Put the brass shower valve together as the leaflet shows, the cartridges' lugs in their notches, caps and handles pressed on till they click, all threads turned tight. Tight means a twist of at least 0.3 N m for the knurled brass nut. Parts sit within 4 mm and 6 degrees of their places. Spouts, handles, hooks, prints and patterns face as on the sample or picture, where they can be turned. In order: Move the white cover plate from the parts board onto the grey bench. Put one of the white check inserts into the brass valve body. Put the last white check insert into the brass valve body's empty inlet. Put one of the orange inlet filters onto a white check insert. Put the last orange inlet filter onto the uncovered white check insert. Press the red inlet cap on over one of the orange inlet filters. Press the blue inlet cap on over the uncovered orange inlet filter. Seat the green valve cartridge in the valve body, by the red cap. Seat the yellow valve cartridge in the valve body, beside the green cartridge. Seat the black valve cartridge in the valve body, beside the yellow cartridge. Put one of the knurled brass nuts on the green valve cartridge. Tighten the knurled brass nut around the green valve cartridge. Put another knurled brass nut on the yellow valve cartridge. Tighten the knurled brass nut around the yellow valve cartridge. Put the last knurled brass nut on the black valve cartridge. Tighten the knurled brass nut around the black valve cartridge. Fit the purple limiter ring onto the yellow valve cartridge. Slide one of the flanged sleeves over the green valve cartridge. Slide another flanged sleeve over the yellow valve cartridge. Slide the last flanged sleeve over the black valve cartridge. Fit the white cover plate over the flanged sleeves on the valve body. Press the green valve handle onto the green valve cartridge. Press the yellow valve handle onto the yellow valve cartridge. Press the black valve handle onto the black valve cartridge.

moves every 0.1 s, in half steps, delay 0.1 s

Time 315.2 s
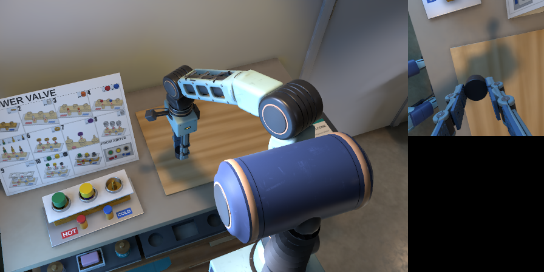C552 R493761431501600500459500591035e548650375

R401496458
R401500458501500502500
R402500460
R404502459
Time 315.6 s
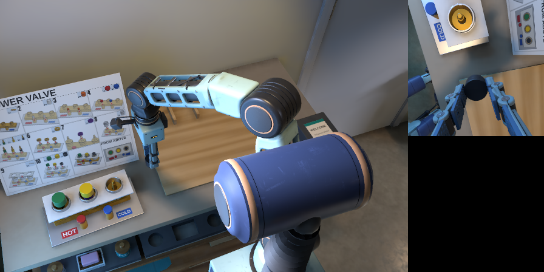C552 R472761422501600501459500591035e539653378

R402502460
R404508461
R414514464
R448524478
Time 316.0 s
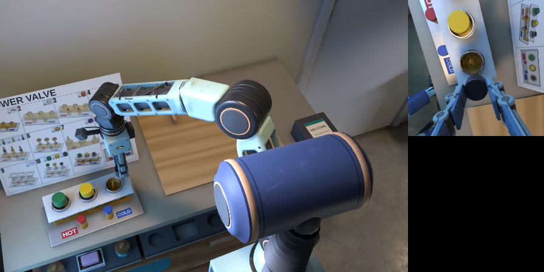C552 R451762414501600501459500591035e527659382

R479528491
R496520500
hold
hold
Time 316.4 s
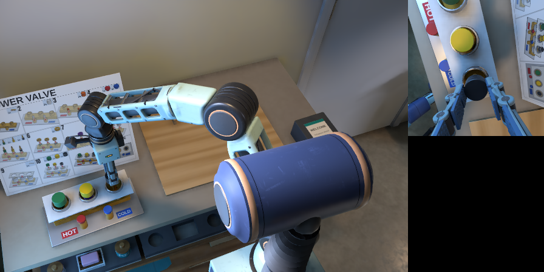C552 R446766412500600501459499591035e521662383

hold
R502500499
R501502497
R501504497
R499506498
